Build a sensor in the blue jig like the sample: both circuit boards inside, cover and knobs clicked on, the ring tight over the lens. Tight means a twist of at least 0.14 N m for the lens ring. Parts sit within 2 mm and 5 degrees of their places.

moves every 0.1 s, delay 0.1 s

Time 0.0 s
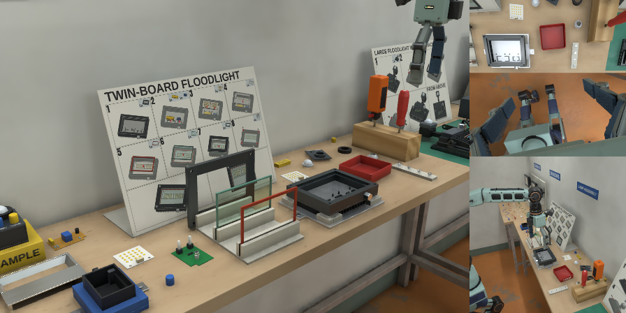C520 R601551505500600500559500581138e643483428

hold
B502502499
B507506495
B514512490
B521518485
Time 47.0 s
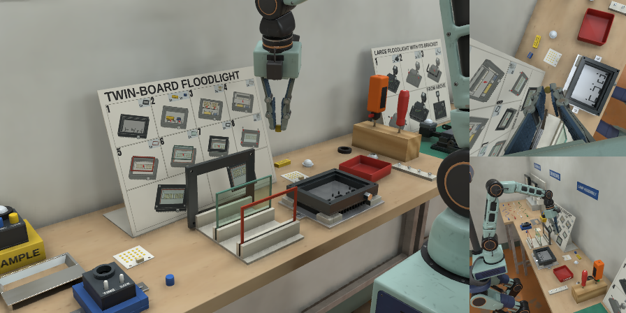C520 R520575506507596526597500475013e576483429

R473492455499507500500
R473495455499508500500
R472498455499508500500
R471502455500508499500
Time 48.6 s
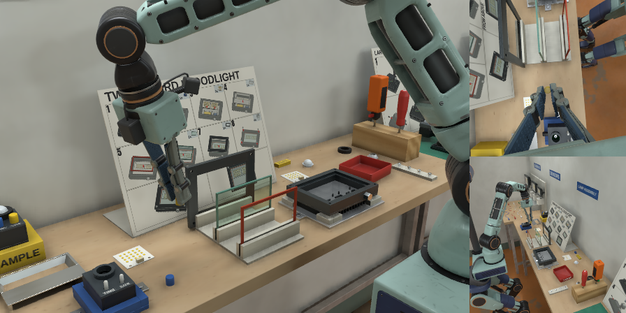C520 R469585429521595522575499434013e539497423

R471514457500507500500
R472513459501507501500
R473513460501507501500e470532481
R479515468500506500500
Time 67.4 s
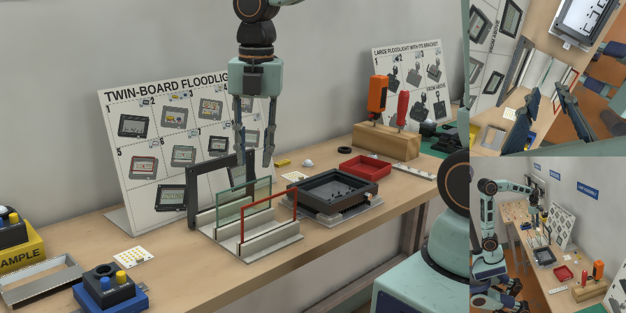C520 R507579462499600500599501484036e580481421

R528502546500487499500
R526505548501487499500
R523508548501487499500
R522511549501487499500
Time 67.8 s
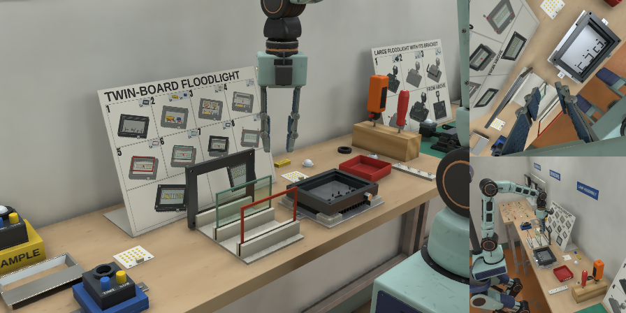C520 R521580485500600500600500507035e580482428

R521513550501487500500
R520514549501487500500
R518515549501487500500e499511535
R517516549501487500500
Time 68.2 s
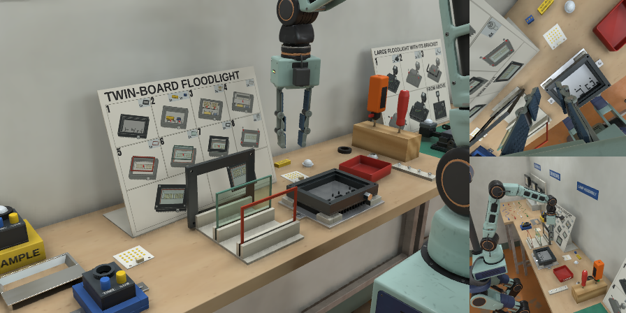C520 R529585504500600500597500524035e578485438

R518517550501488500500
R517516548501488500500
R517517549501487500500
R517517549501487500500
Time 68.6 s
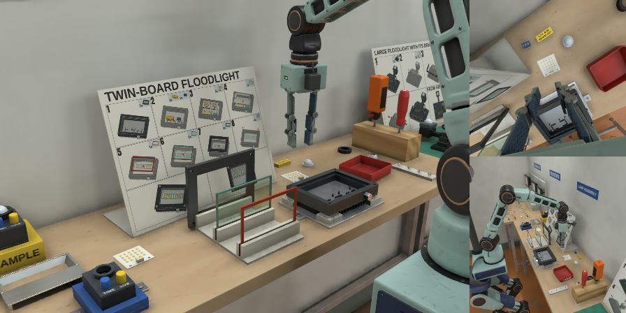C520 R537592526500600499590500543036e579492454

R516517548501488500500
R515516545501488500500
R511516533501491500500
R507515519501495500500
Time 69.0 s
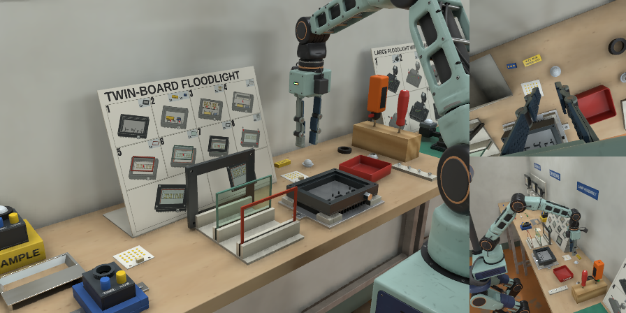C520 R546600549500600499579501561035e580506473

R502509508
hold
hold
hold
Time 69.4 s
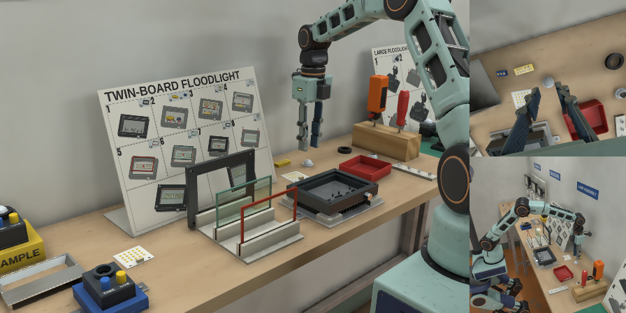C520 R547604552500600499578500563035e580507475

R500508500501500500500
R500516501
R500520501
R500520501
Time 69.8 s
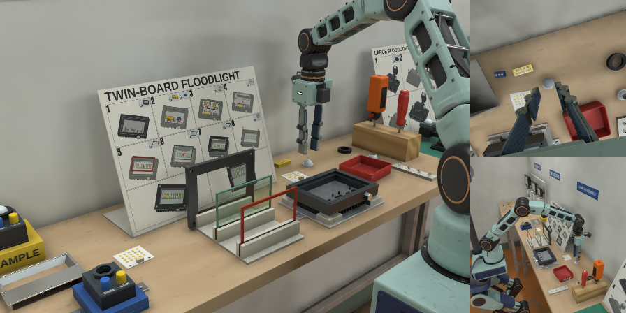C520 R547607552500600500578500563036e579508475

R500516500
R500512500
R500506500
hold
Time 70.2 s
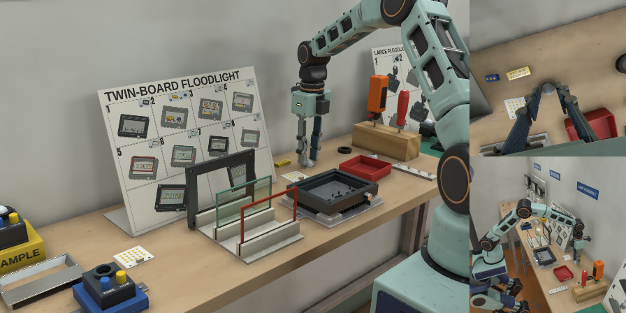C520 R547615552500600500578500563035e579510478

hold
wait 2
R500500500500500500464
hold
hold
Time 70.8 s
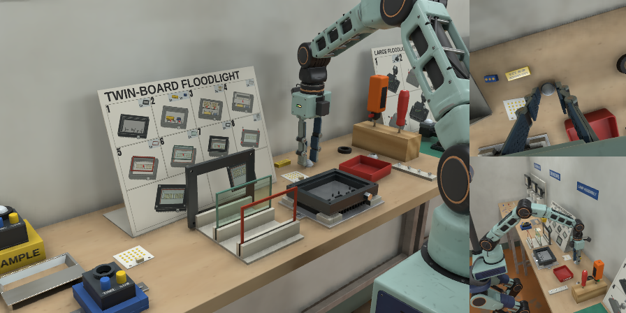C520 R547615552500600500578500563033e579510478

hold
hold
hold
R499494499
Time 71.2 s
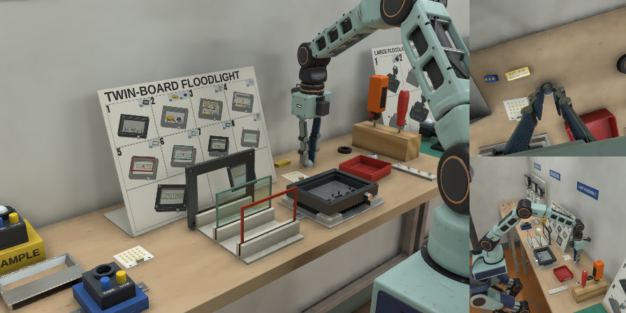C520 R547615552500600500578500563020e579510478

R499484499
R496477491
R491476475
R490480473499500499500
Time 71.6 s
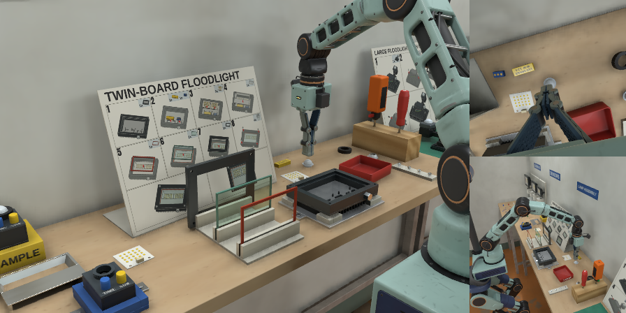C520 R545606547500600500578500563000e579505472

R495490486
hold
hold
hold
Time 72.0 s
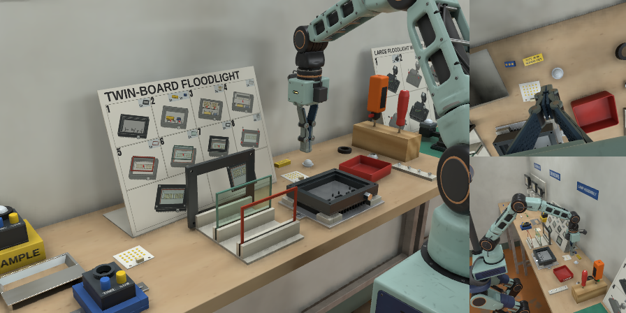C520 R544603544501600500578500563000e578503470

R503504508500500500526
R506509516
R508514520500500501500
R507516518
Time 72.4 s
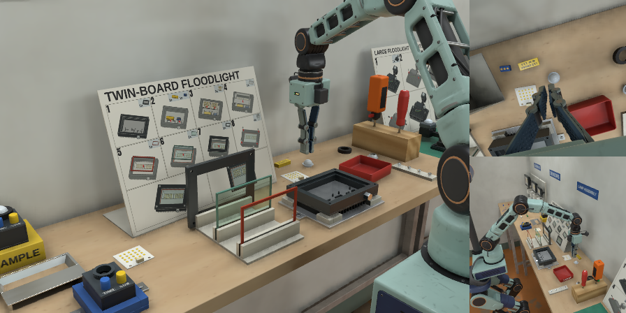C520 R545606548501600499578500563013e578505472

R504517511
R501517504
R500514500
R500510500
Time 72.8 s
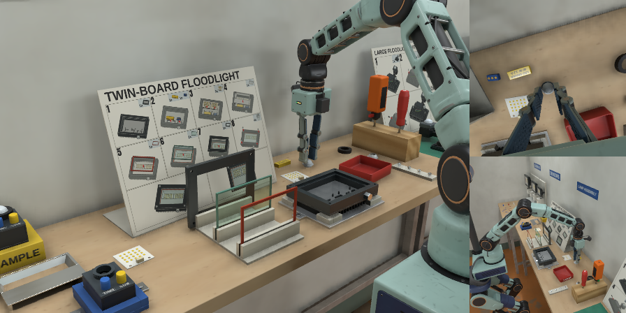C520 R547613552500600499578500563026e579510477

R500505500
hold
hold
R500501500500500500490
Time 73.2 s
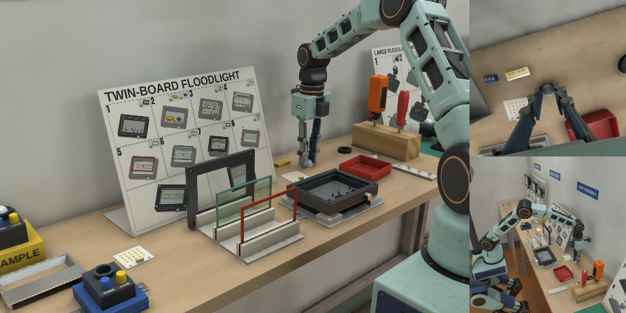C520 R547615552500600500578500563026e579511478

R500501500500500500490
R500501500500500500490
R500501500500500500490
R500501500500500500490
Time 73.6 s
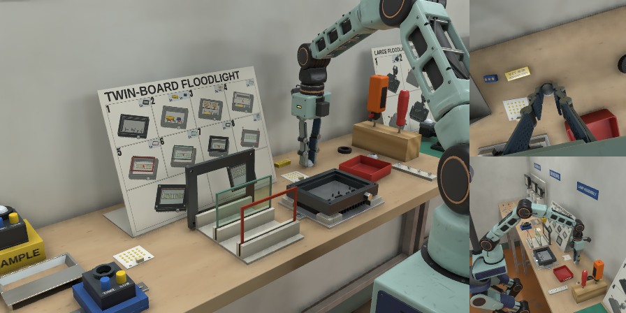C520 R547615552500600500578500563022e579511478

R500501500500500500490
R500495500
R500485499
R496476491
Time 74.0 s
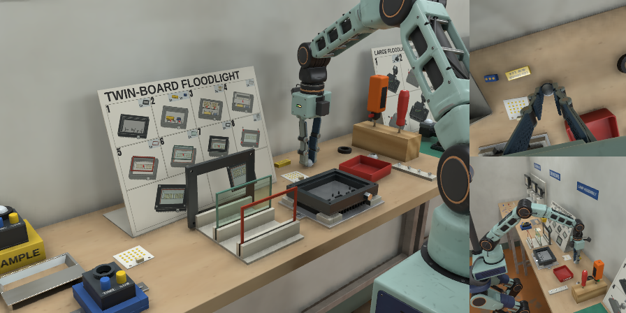C520 R547612552500600500578500563022e579509477

R491474476
R486475463499500499500
R484478456
R483481453498500499500
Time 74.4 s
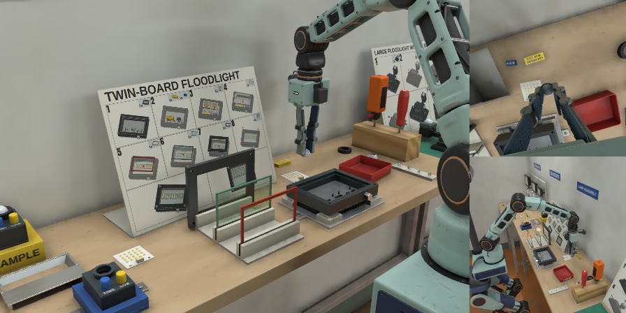C520 R542603540500600500578500563022e578502469

R483481452498500499500
R483482452498500499500
R483482452498500499500
R483481452498500499500
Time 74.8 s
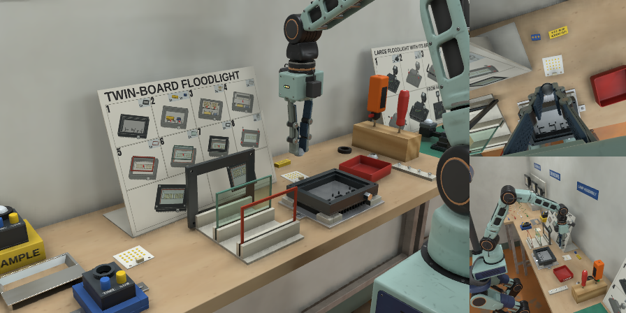C520 R535594519502600499578499563022e578492454

R483481453498500499500
R482482453498500499500
R480483453
R478484454498500499500
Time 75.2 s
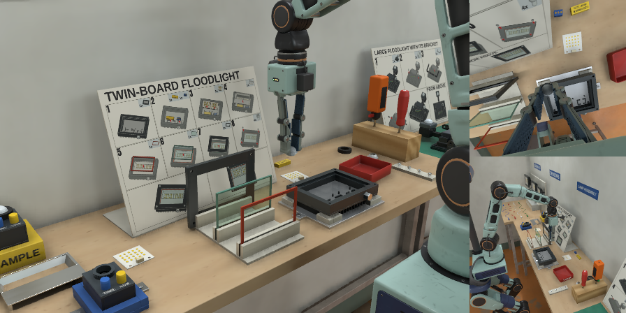C520 R527586498503600498578499563022e578485439

R475487455
R471490456498500499500
R468492457498500499500
R465494459
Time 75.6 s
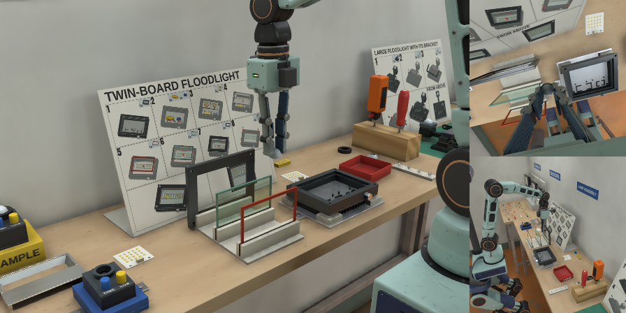C520 R513580476505600496578499563022e577483430

R464496460498500500500
R464497462498500500500
R463497461498500500500
R463499461
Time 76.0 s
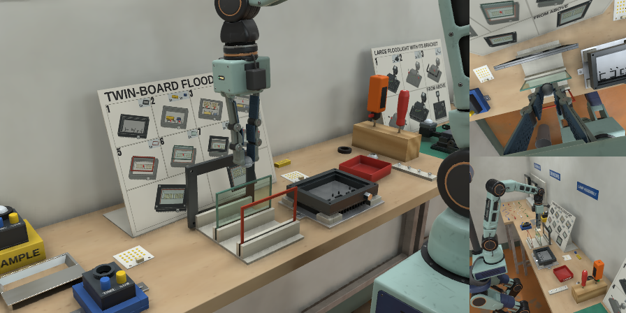C520 R499579461506600494578499563022e573484430

R462502461499500500500e478508510
R463506463498500499500
R463510464
R462512464
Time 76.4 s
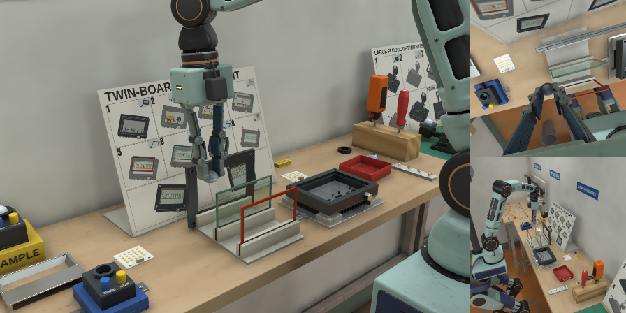C520 R482580445508599492578499563022e562488434

R462513464499500501500
R463514465499500500500
R462515465499500500500
R462515464
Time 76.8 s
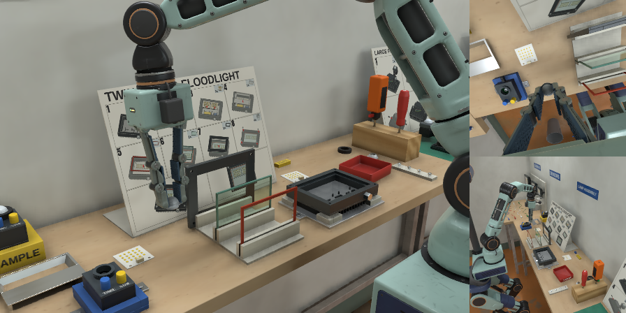C520 R463587427509599491578499563022e543498435

R462515465499500501500
R463515466499500500500
R465515468499500500500
R473515475
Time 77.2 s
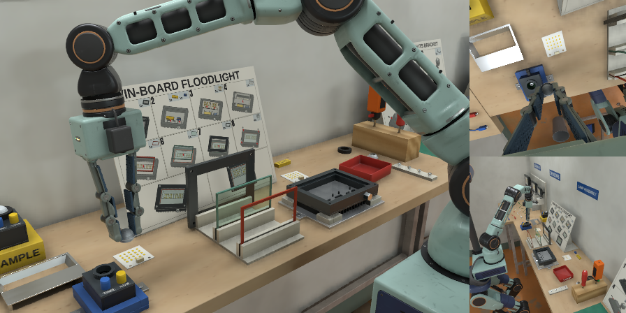C520 R449593414510599490578498563022e530507431

R484517485
R494514495
R498507499
hold
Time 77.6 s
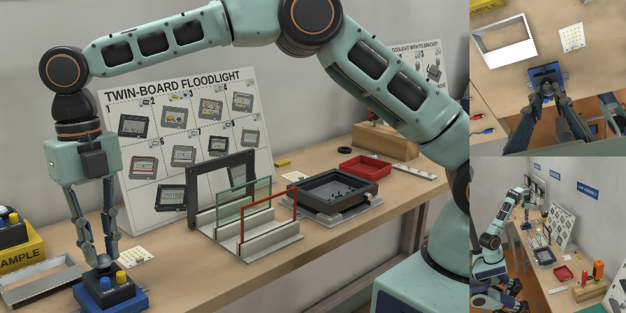C520 R443599408509599490578499563022e522515427

hold
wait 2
R500501501499500499500
R499503501498500499500
R499505501
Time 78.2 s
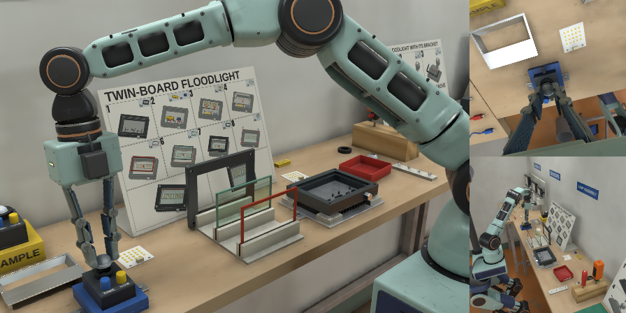C520 R443599408509599489578499563022e522515428

R500505500499500500500
R500504500
R499502501
R499500502
